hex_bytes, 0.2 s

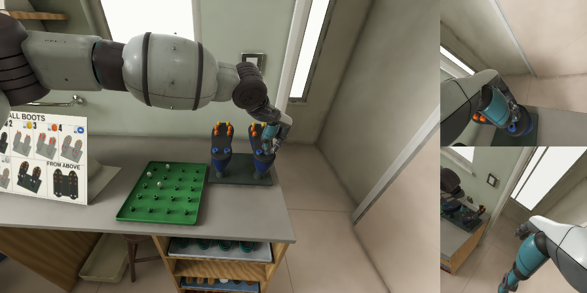R 449 45 202, 0 100 0, 5 0 100, 119, tips 21 -14 152, 30 130 154, 6 130 155. L 174 341 460, 1 100 1, -84 1 -54, 2, tips 22 -40 153, 24 -72 154, 9 -55 79. Base. Head 3 36. Camera 514, 0 59 81, 100 0 0

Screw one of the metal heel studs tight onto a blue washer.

800800800800800800000800800800800800800800800800802808800800800800FFF7F38C283B7E775383A8007F3802800800800800800
